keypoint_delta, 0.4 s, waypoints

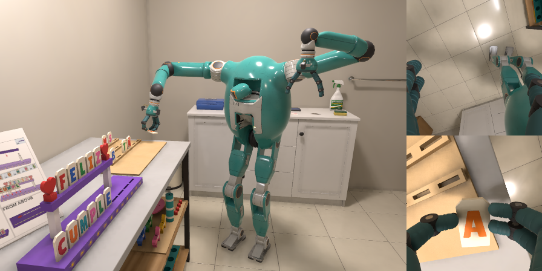R -306 420 1570, -21 97 -13, 45 22 87, 33, tips 0 -27 130, 12 24 131, -12 24 131. L 452 163 1290, 0 100 0, -83 0 55, 126, tips 0 75 145, 12 -74 147, -12 -74 147. Base. Camera 488, 0 27 96, 100 0 0

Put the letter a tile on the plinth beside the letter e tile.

R556502456427457504391457484t500504499i500498500m500497498 L500500500 B500500500
